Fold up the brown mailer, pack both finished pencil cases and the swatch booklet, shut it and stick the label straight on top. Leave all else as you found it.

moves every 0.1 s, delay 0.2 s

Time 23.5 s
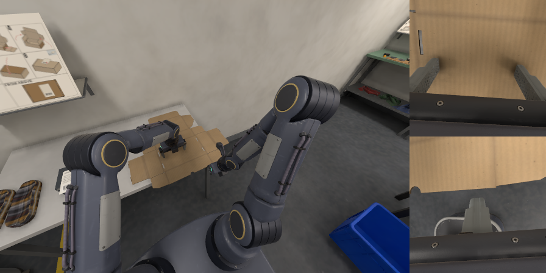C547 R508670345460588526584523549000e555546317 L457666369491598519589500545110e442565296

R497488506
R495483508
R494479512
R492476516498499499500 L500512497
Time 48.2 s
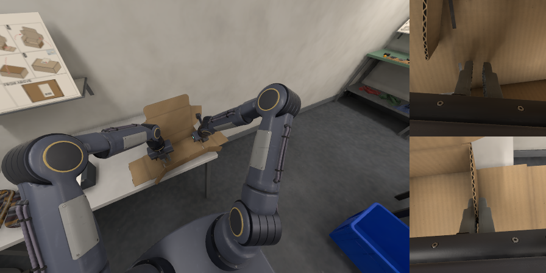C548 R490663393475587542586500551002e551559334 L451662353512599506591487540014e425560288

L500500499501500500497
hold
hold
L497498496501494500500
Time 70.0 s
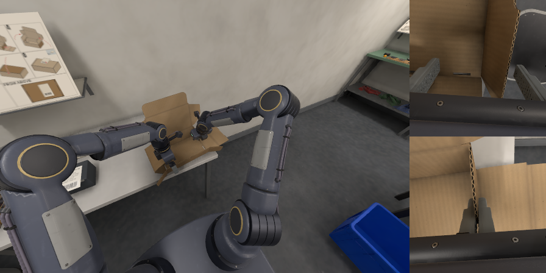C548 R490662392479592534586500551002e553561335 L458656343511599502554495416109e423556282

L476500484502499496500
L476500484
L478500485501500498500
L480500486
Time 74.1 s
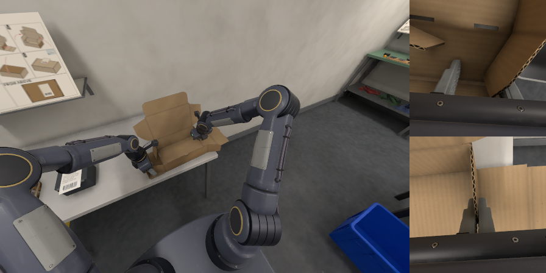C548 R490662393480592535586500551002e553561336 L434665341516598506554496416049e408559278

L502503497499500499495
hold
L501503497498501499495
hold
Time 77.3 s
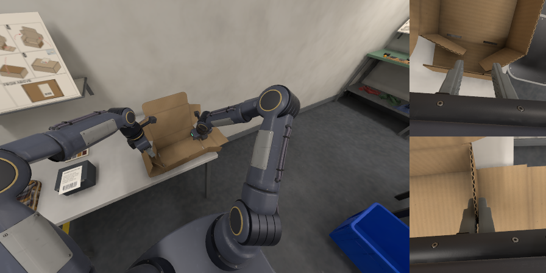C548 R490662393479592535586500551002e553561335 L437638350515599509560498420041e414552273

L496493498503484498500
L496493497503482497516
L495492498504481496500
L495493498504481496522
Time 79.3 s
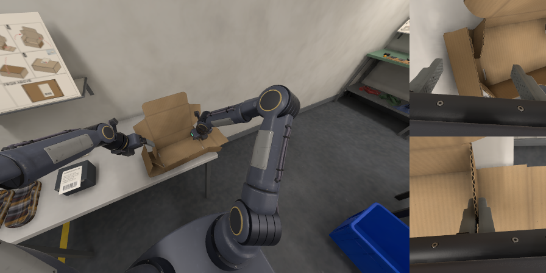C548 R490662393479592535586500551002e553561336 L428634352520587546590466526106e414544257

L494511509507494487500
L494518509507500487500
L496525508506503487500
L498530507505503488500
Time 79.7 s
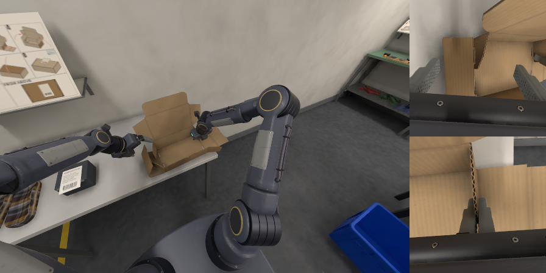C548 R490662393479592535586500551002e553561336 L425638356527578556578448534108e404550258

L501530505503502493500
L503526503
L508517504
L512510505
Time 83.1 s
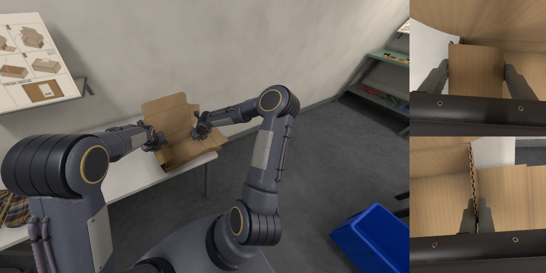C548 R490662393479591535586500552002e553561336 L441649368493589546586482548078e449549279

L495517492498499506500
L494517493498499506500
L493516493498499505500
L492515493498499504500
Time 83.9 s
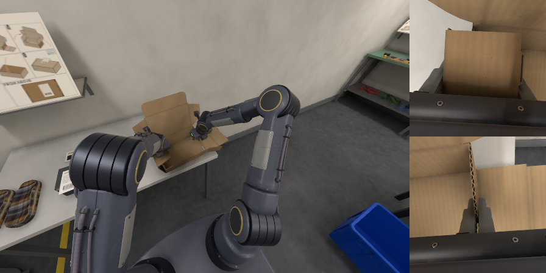C548 R490662393479591535586500552002e553561336 L438658364478588542585496552074e462554283

hold
R500499499500500500500 L500499499500500500500
hold
hold
hold
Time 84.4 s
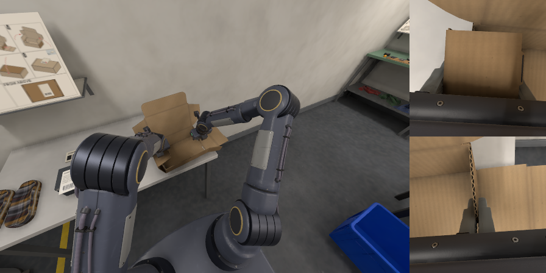C548 R490662392479591535586500552002e553561335 L439658364479588542586496552073e462554283

hold
L500499499500500500519
hold
L500499500
L500498500501500500500
L500494499501501495500
L501490498502502489500
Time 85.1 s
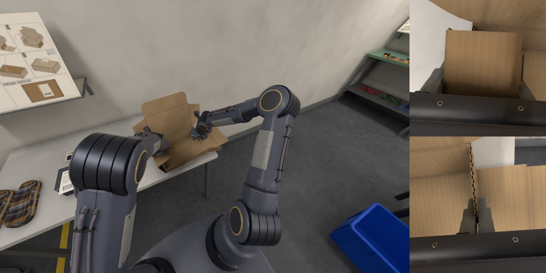C548 R490662392479592534586500552002e553561335 L439658364479588542586496551086e462553283

L500486499503503485500
L500483499505504483500
L499483499506504483500
L499483499508504483500
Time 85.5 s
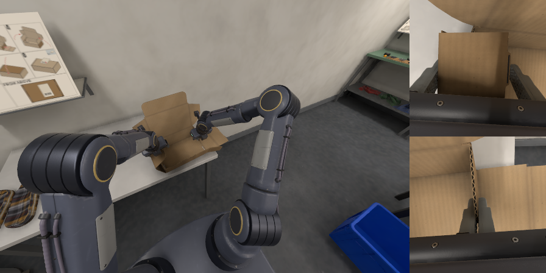C548 R490662392479592534586501552002e553561335 L439653364498589546585478548092e444549279

L499485499509504483500
L498486499509504483500
L498488499508505483500
L498488499508505483500
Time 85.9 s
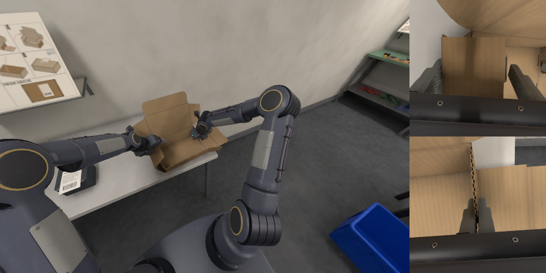C548 R490662392478591534586501551002e553561335 L439647364521581556579453539092e419549272

L499490499507504484500
L499493499506503487480
L499499498504502492500
L498504497502501497460
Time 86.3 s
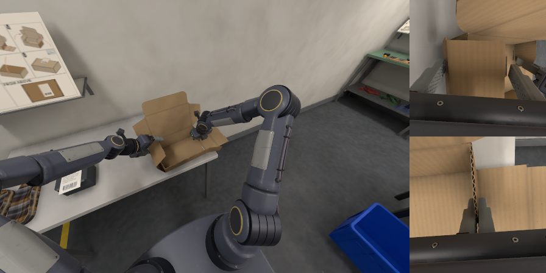C548 R490662392479591534586501551002e554561335 L438643364540568561569434529092e399558266

L499507497
L501506499
hold
L502501500
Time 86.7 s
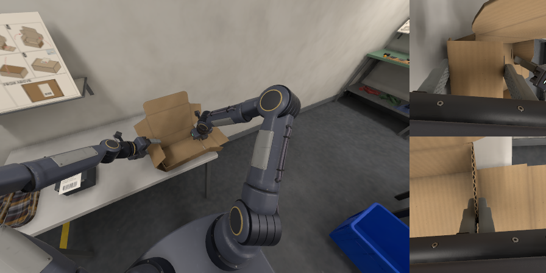C548 R491662393480592535586500550002e553561335 L436646363541567562568433528076e395561265

L503500500
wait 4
L501500500500500498512
L500499499
L500499499
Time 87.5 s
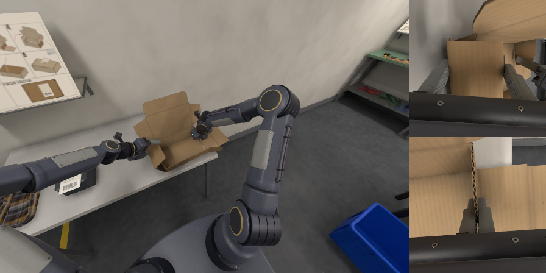C548 R491662393480592535586500551002e553561335 L436646363541567562568433528076e394561265

hold
hold
L501500499500501498500
L501500500502503493500
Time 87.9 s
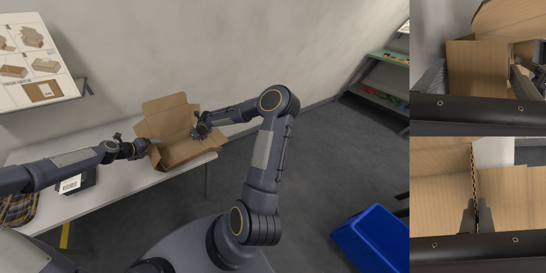C548 R490662393479592535586500551002e553561335 L436646363542567562567432528088e394562265

L500499501505504487500
L498497501506505483500
L499494501507506482500
L502493502505504487497
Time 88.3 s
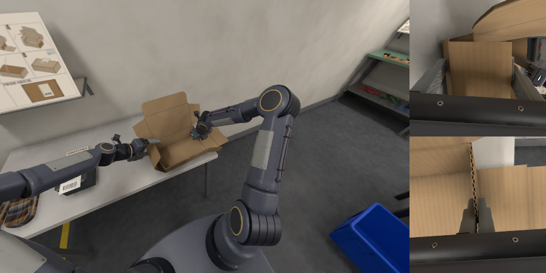C548 R490662393479592534586500551002e553561335 L435646363552559563560423523089e387568264

L505494503503502493500
L511494505
L513496505501501498490
L509501503501501498490
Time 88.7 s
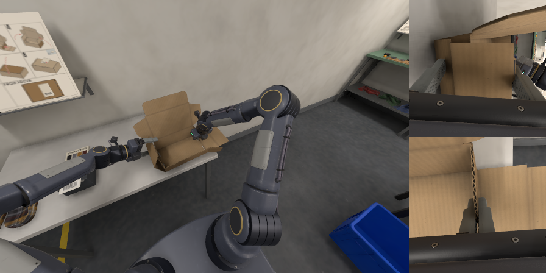C548 R491662393480592535586500550002e553561335 L436644364562547563549415516091e378580261

L505506500501501498490
L503506500501501497490
L504503500501501497490
hold
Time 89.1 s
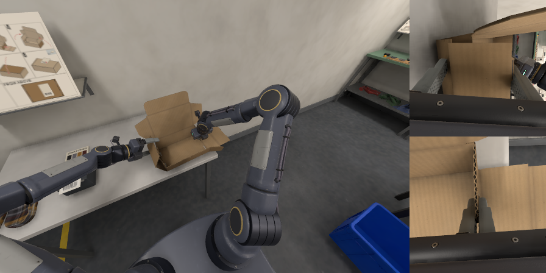C548 R491662393481592536587499549003e553561335 L436645365561548563550415516086e378581262

hold
hold
L508499502501501497490
L508499502501501496490
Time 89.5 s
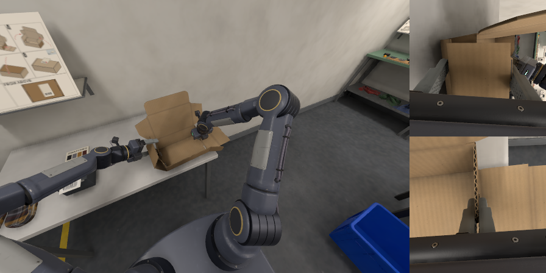C548 R492662394481592536587499549003e553561335 L435646364561549563551415516084e378581262

L509497502502501496490
L508497501502501496490
L508497501502502496490
hold
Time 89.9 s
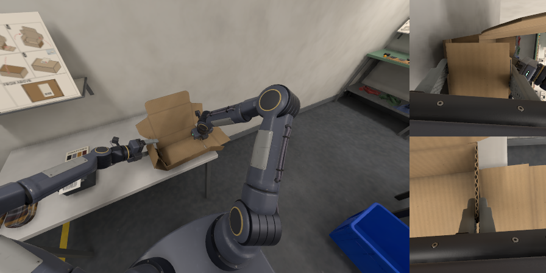C548 R492662394482592536587498549004e553560335 L435646364560549563551416517081e378580262

R492499495499496502504
hold
hold
hold
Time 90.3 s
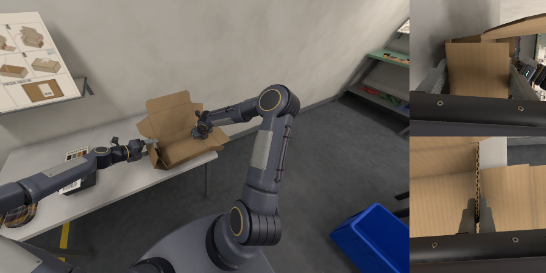C548 R492662394482592536587498548004e553561335 L435646364560549563551416517080e378580262

R492500495500496503500
hold
L507498501
L505498500502502496526
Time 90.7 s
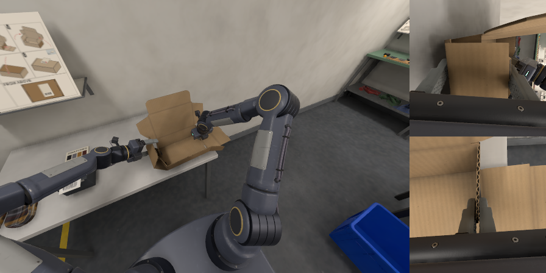C548 R492662394482591536587498548004e552560335 L435646364560549563551416517080e378580262

hold
hold
hold
R499500498500499501504
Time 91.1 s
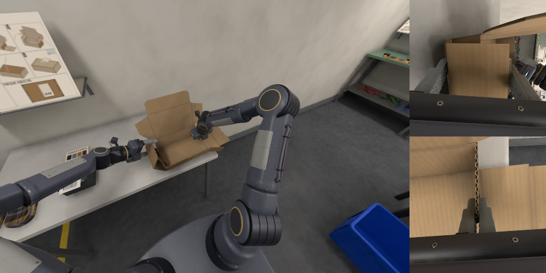C548 R490662393480591535586500551003e553561335 L436646364561548563550415516098e377581262

hold
R499499499500499500500
hold
hold
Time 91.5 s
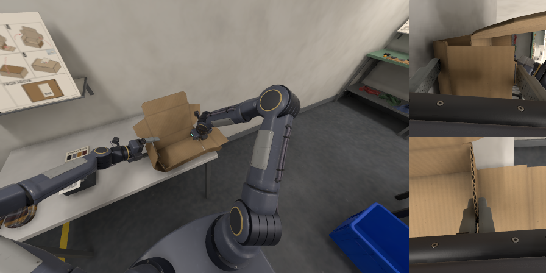C548 R490662393479591535586500551002e553561335 L436646365563546563549414515106e377583262

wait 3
L495494494
L489490488
R501500499 L483489483500500501500
L481494481499500503500
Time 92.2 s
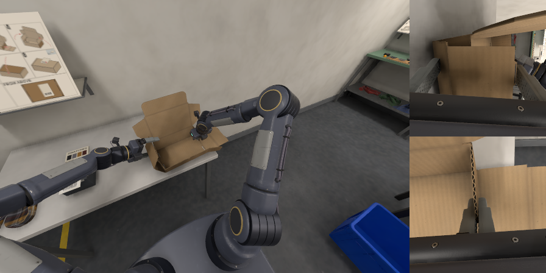C548 R490662392479592534586500552002e553561335 L435644363563546563548414515106e376581259

L479498479497500508500
L479501480496499512500
L488501487497499509500
L496500495499500504500
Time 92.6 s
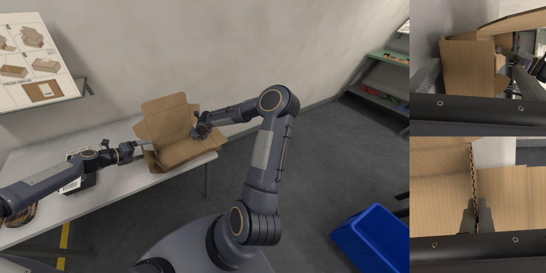C548 R490662393479591535586500552002e553561336 L427643356560551562553417517106e377576253

hold
L500499499500500500460
L500500499500500500460
L501499499500500500460
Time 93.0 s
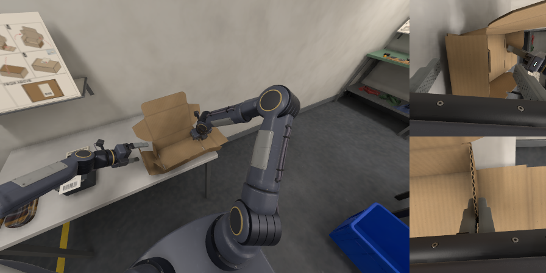C548 R490662393479591535585500552002e553561336 L424643353555557561559422519106e379570251

L501499500500500500460
L500499499500500500460
L500500499500500500470
hold
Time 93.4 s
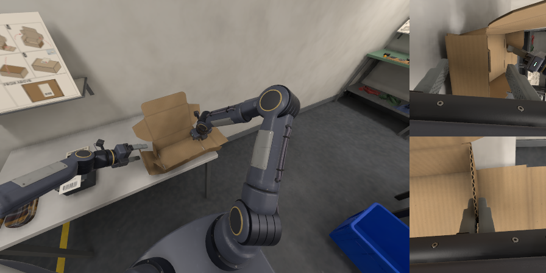C548 R490662393479591535585500552002e553561336 L424643353555557561559422519069e379570251

hold
hold
hold
hold
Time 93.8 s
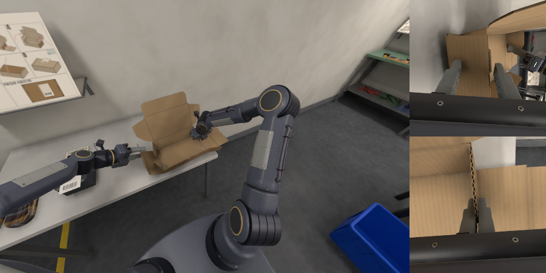C548 R490662393479591535585500552002e553561336 L424643353555557561559422519046e379570251

hold
hold
hold
L501498499
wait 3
L495491498500499500503
L489483496500498500504
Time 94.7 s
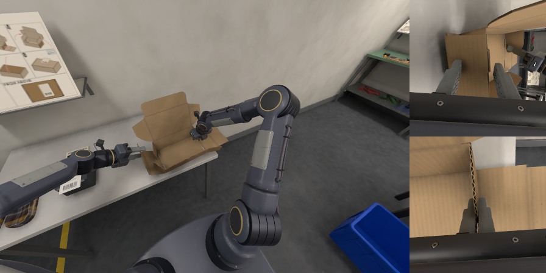C548 R490662393479591535585500552002e553561336 L424643353555557561559422519046e379570251

L481482492
L477488490501498500500
L476494489501499499500
L480499489
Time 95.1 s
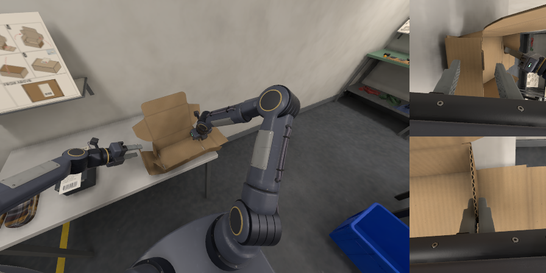C548 R490662393479591535585500552002e553561336 L419637351554557562559422520050e380566245

L488501493500501499500
L496500497
hold
hold
